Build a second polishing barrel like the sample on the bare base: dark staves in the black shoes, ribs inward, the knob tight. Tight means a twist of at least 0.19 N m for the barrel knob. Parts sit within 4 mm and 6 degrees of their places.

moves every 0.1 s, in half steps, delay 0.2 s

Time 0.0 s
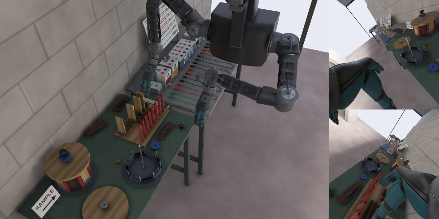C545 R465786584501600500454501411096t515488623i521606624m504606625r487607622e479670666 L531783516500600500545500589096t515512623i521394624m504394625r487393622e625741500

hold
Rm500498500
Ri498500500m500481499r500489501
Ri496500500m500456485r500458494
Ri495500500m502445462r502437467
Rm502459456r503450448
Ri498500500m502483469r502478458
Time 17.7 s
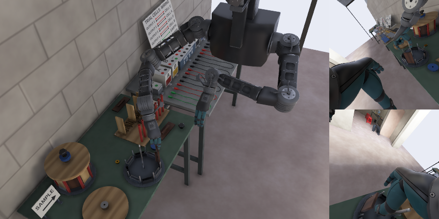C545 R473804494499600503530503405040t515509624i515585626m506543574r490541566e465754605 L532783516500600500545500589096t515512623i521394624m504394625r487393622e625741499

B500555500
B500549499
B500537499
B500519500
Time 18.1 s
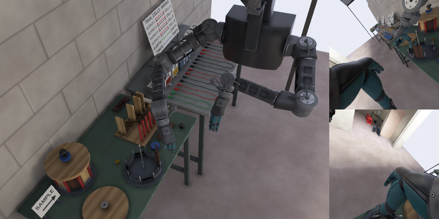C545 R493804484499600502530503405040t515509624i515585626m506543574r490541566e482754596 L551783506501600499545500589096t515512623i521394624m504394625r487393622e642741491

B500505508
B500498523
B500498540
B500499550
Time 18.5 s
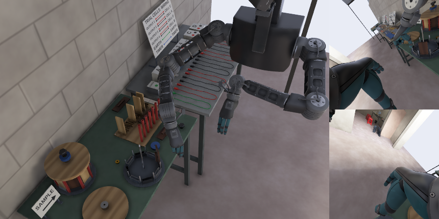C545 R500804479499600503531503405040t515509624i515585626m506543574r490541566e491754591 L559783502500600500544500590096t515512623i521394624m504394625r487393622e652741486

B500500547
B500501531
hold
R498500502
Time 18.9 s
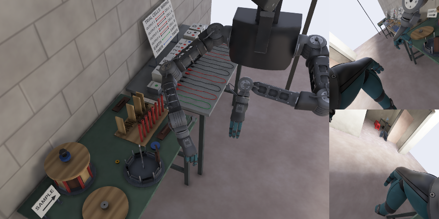C545 R517804465499600502543503410040t515509624i515585626m506543574r490541566e492754575 L572783495500600500532500595096t515512623i521394624m504394625r487393622e665741491

hold
hold
hold
R490482514500504500500t500505500i500496500
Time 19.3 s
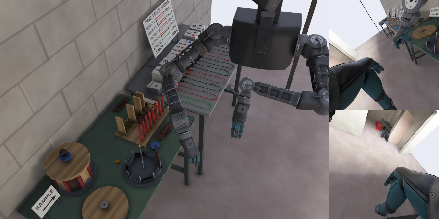C545 R517804464498600502544503410040t515509624i515585626m506543574r490541566e493754573 L572783495500600500532500595096t515512623i521394624m504394625r487393622e667742492

R474466532500510500500t500512500i500489500
R448462562500518500500i500489500
R433472584500526500500t500510500i500488500
R422480600500534500500t500509500i500492500
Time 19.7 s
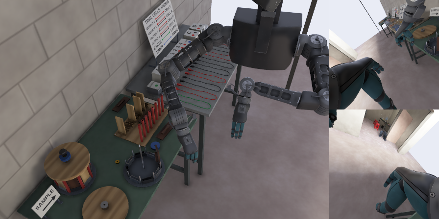C545 R514800468498600502539502408029t515516624i515578626m506543574r490541566e491753576 L572783495500600500532500595096t515512623i521394624m504394625r487393622e667741492

R418482605500540500500t500508500i500493500
R416488605502544498500t500499500i500496499
R416492605502548498500t500504499i501490498m500500499r500500499
R417496607500552500500t500501500i500497500m500500501r500499500
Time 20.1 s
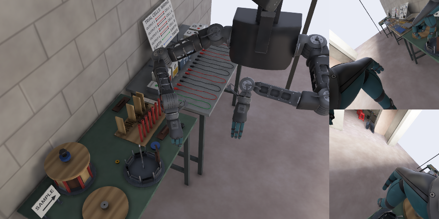C545 R498795489499600502515502401014t515527624i515568626m506543574r490541566e481747597 L572783495500600500532500595096t515512623i521394624m504394625r487393622e667741492

R417498607500554500500t500506499i500495499m500500499r500500499
R416502605500556500500t500501501i499503501m500500501r500500501
R416504605500560500500
R416508605500562500500
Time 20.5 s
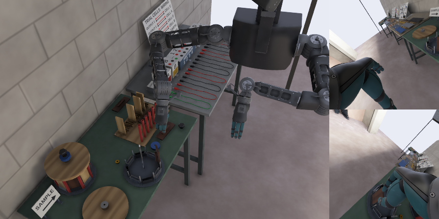C545 R481795510500600502479502402008t515529624i515562625m506543573r490540565e478733620 L572783495500600500532500595096t515512623i521394624m504394625r487393622e667741492

R417510607500562500500
R417514607500562500500e519440550
R416514605500564500500
R416516605500564500500
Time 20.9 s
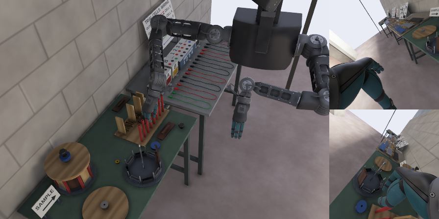C545 R464796532501600502440502420011t515529625i515565626m506543574r490540566e480717635 L572783495500600500532500595096t515512623i521394624m504394625r487393622e667742492

R416520605502564500500
R416522605500562500500
R418524603500560500500
R418526605500560500500
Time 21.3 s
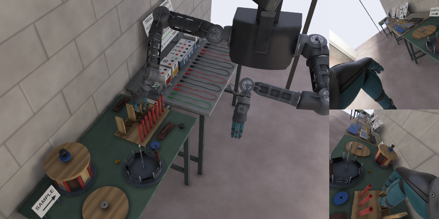C545 R447800553502600501411503455011t515529625i515565626m506543574r490540566e484708642 L572783495500600500532500595096t515512623i521394624m504394625r487393622e667741492

R418528605500558500500
R418530605502556502500
R418534603502552502500
R422538600500548500500
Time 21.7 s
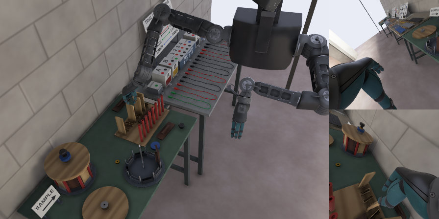C545 R432805572503600500401503490011t515529625i515565626m506543574r490540566e485705645 L572783495500600500532500595096t515512623i521394624m504394625r487393622e667741492

R422544600500546500500
R423552596500540502500
R426564592502536502500
R435580582502530502500
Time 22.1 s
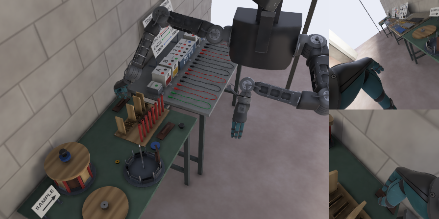C545 R414814595503600499404503529011t515529625i515565626m506543574r490540566e484708643 L572783495500600500532500595096t515512623i521394624m504394625r487393622e667741492

R446594571500524502500
R463602548500516502500
R478598529500510502500
R490578512
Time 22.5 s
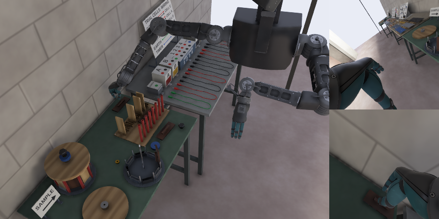C545 R401831611502600499412502547011t515529625i515565626m506543574r490540566e480719637 L572783495500600500532500595096t515512623i521394624m504394625r487393622e667741492

R497554505500502500500
R498528500
hold
hold
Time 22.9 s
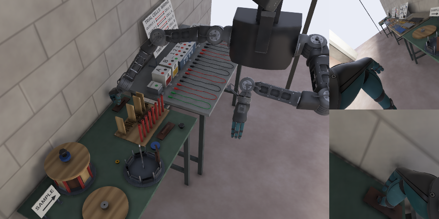C545 R399845614502600499414502550011t515529625i515565626m506543574r490540566e479733630 L572783495500600500532500595096t515512623i521394624m504394625r487393622e667741492

hold
R502514500502500502500
R502526500
R504534499503500504500
R502530502
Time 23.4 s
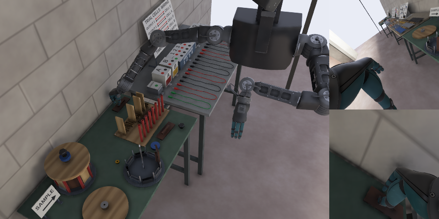C545 R399846614502600499414502550011t515529625i515565626m506543574r490540566e479734629 L572783495500600500532500595096t515512623i521394624m504394625r487393622e667741492

R502524502500498502500
R500516502500498502500
R502510500
Rt500502499
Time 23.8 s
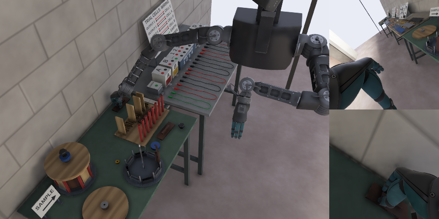C545 R399852614500600501413500550011t515528625i515565626m506543574r490540566e480739627 L572783495500600500532500595096t515512623i521394624m504394625r487393622e667741492

hold
Rt501502499
Rt501506500i501494500
R504506499t501505500
R504502499i501493500
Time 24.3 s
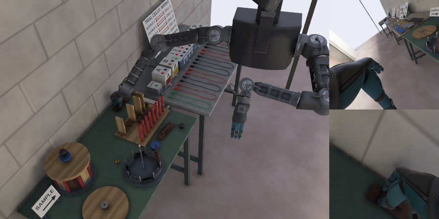C545 R399852614499600501413499550012t514527624i515565626m506543574r490540566e480740627 L572783495500600500532500595096t515512623i521394624m504394625r487393622e667741492

R504502499t500507500i500493500
Ri500495500
Rt500505500i500499499
Rt500503499i501494498
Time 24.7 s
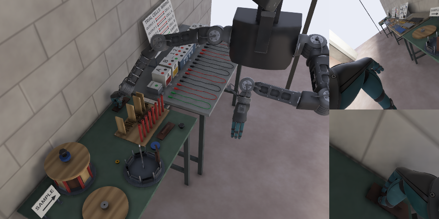C545 R399852614499600501413499550004t515532625i516558626m506543574r490540566e480739627 L572783495500600500532500595096t515512623i521394624m504394625r487393622e667741492

Rt501507497i502489496m500500498r500500498
Rt501511496i503484495m500500497r500500497
Rt501512496m500500497r500500497
Rm500500497r500500497
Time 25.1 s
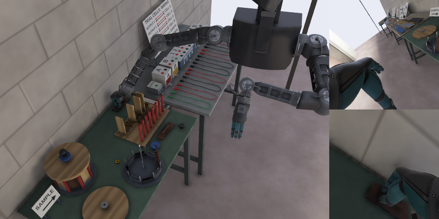C545 R399852614499600501413499550002t515534625i516558626m506543574r490540566e480739627 L572783495500600500532500595096t515512623i521394624m504394625r487393622e667741492

R502496498t500511497i501488496m500500497r500500497
R502476500509500495500t500509497i501490496m500500497r500500497
R501450504519500489500t501508498i501491497m500500497r500500497
R501430508524500484500t501507498i501492498m500500497r500501497
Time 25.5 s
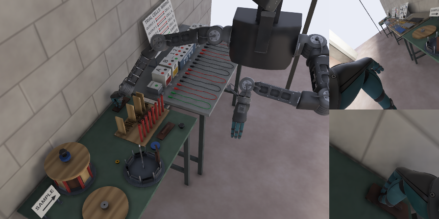C545 R399852614499600501413499550001t515534624i517555626m506543570r490540562e480739627 L572783495500600500532500595096t515512623i521394624m504394625r487393622e667741492

R506426515528500482500i501493498m500500497
R511428517531502479500t501507498i501494498m500501498r500501499
R511430517531502479500m500501500
R505430507526500484500t501506498r500500501
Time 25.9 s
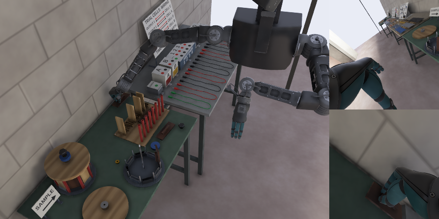C545 R400840616509598516413499549002t515533625i516556626m506543566r490541558e479733629 L572783495500600500532500595096t515512623i521394624m504394625r487393622e667741492

R500426500519500489500m500500501
R500416486509498495500m500500501
R504408469t500506499r500500501
R505408449498496500500
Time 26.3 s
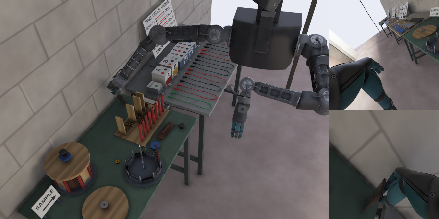C545 R402827619518593533413500549002t515533624i516556626m506544566r490542559e479728630 L572783495500600500532500595096t515512623i521394624m504394625r487393622e667741492

R506414428496494501500i501495499m500499501
R508422416494492501500
R511430407494490503500i501494498
R511436406494488503500r500500501
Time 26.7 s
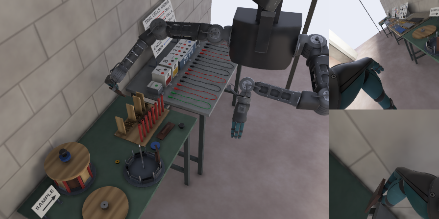C545 R403807609518592534412500547002t515533625i516556626m506544567r490542560e479721634 L572783495500600500532500595096t515512623i521394624m504394625r487393622e667741492

R512440401492488503500
R514442401490488503500
R516444401490486503500
R520448400490484503500
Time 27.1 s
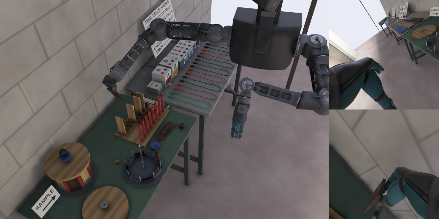C545 R405795592514594532409500541002t515533625i516556626m506543568r490542560e479721632 L572783495500600500532500595096t515512623i521394624m504394625r487393622e667741492

R522448398490484503500
R525450397488484504500
R528452399488484502500
R530456401488482502500e495510462
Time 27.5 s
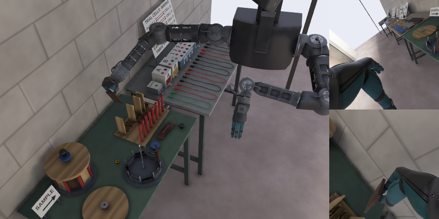C545 R408783572509596526405500531002t515533625i516556626m506543568r490542561e478725626 L572783495500600500532500595096t515512623i521394624m504394625r487393622e667741492

R532456398486482504500
R536458398486482504500
R538460399486482502500
R538462399486480500500
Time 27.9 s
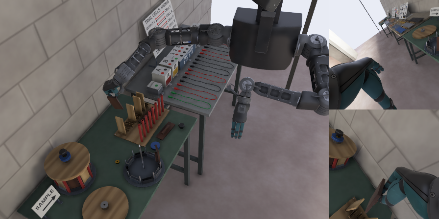C545 R414772548503598518402500518002t515533625i516556626m506543568r490542561e477727618 L572783495500600500532500595096t515512623i521394624m504394625r487393622e667742492

R540462399486480500500
R542466399488482500500
R546468400486482500500
R548470400486482500500
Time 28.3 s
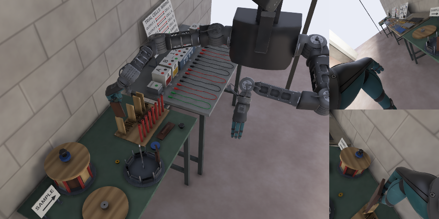C545 R422764527501600508400500504002t515533625i516556626m506543568r490542561e477730608 L572783495500600500532500595096t515512623i521394624m504394625r487393622e667741492

R548472402486482500500e508498442
R552476401488482500500
R555478403488482500500
R561484402488484498500
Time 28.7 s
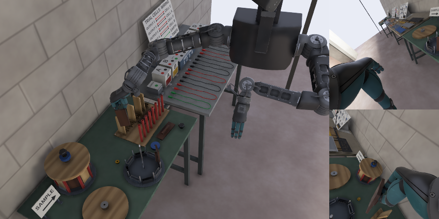C545 R432758506500600499400500492002t515533625i516556626m506543568r490542561e478731596 L572783495500600500532500595096t515512623i521394624m504394625r487393622e667742492

R561494406490486497500t502506498i501495498
R560518410490486497500
R555546419492488499500
R547576435494490499500
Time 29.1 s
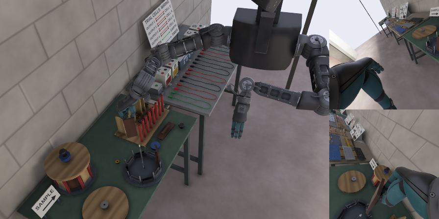C545 R444755486502600491402500480002t515533625i516556626m506543568r490542561e482732583 L572783495500600500532500595096t515512623i521394624m504394625r487393622e667742492

R537592448494494499500
R523606464496496499500e515536490
R517612475496496499500e512534496
R510614484
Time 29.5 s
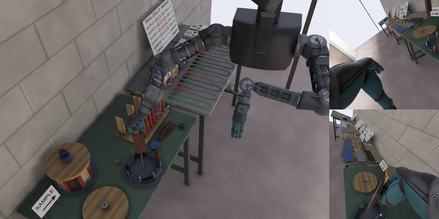C545 R453765473504599488404500474002t516533624i516556626m506544568r490542561e486738575 L572783495500600500532500595096t515512623i521394624m504394625r487393622e667742492

R507614491498498500500
R503602495498498500500
R502584498498498500500
R500556500
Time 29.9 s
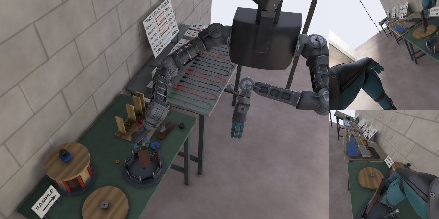C545 R457791468505599485404501472002t516533624i516556626m506544568r490542561e489745574 L572783495500600500532500595096t515512623i521394624m504394625r487393622e667741492

R500534500
R498514500
hold
R500500498
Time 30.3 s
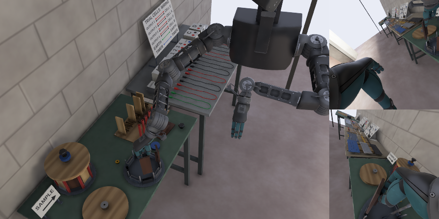C545 R457804468505599485404500471002t516533624i516556626m506544568r490542561e491750574 L572783495500600500532500595096t515512623i521394624m504394625r487393622e667741492

hold
hold
hold
R494508503498500502500
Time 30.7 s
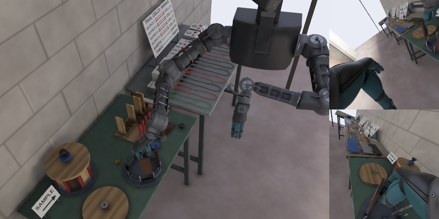C545 R457805468505599485404500471002t516533624i516556626m506544568r490542561e491751573 L572783495500600500532500595096t515512623i521394624m504394625r487393622e667741492

R489518506499500504500
R484538504502500498500
R484550498504500487500t499505499
R487548496504500485500
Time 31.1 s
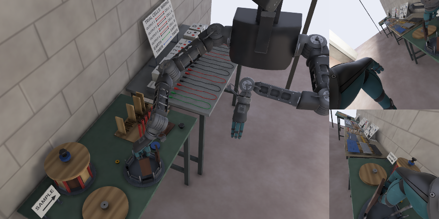C545 R456807468504599484404499471002t516533624i516556626m506544568r490542561e491751574 L572783495500600500532500595096t515512623i521394624m504394625r487393622e667741492

R490534497503500490500
R494518499
R498508498
Rt501506499
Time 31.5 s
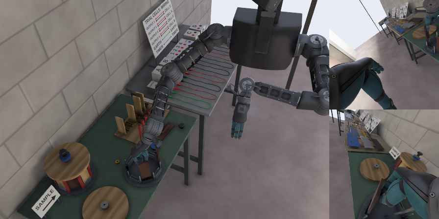C545 R453816468511598487405507471002t515533624i516556626m506544568r490542561e495753570 L572783495500600500532500595096t515512623i521394624m504394625r487393622e667741492

hold
hold
R498498500502504498500
R498498500503508493500
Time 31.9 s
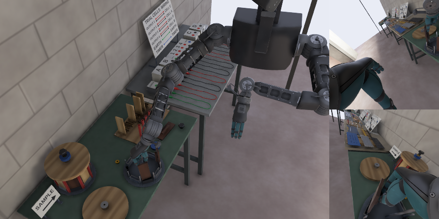C545 R453817468512598487405508471002t515533625i516556626m506544568r490542561e495753569 L572783495500600500532500595096t515512623i521394624m504394625r487393622e667741492

R500496498503510493500
R500498498501508496500
R500500498502506498500
R498502500
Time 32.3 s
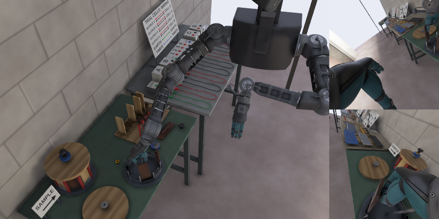C545 R453816468514598488404511475002t515533625i516556626m506544568r490542561e496753567 L572783495500600500532500595096t515512623i521394624m504394625r487393622e667741492

hold
hold
hold
R500502500500498498500
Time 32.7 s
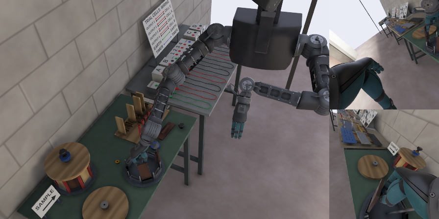C545 R453817467515598488403512478002t515533625i516556626m506544568r490542561e497752565 L572783495500600500532500595096t515512623i521394624m504394625r487393622e667741492

R500506500501498496500
R500512500
R502514498500500498500
R500512500
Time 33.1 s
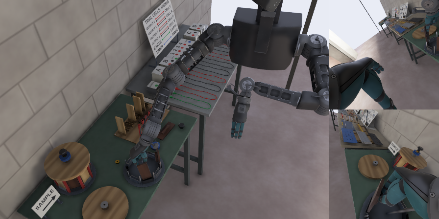C545 R453817468516598489404513477002t515533625i516556626m506544568r490542561e497752565 L572783495500600500532500595096t515512623i521394624m504394625r487393622e667741492

R498508500
R494504499
R492502497
R496502499499500506500
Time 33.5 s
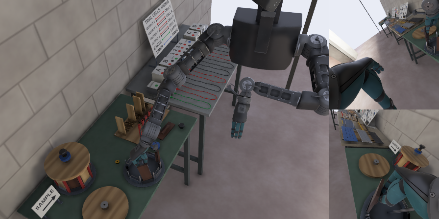C545 R453819467517598488404514477002t515533625i516556626m506544568r490542561e499753564 L572783495500600500532500595096t515512623i521394624m504394625r487393622e667741492

R504502501497500510500
R511506508496500513500e482508529
R513510508496500513500e484508529
R509508507497500508500
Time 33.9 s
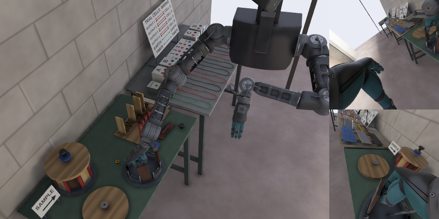C545 R452820467514598488403511477002t515533625i516556626m506544568r490542561e498753565 L572783495500600500532500595096t515512623i521394624m504394625r487393622e667741492

hold
hold
hold
R505510503500500502500
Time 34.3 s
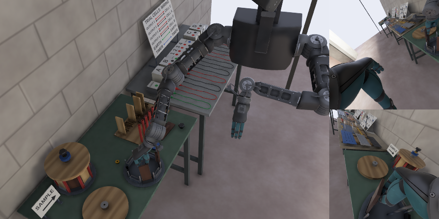C545 R454822469508599486403504477002t515533625i516556626m506544568r490542561e496755569 L572783495500600500532500595096t515512623i521394624m504394625r487393622e667742492

R509520507
R507526509
R503522506498500500500
R500514502
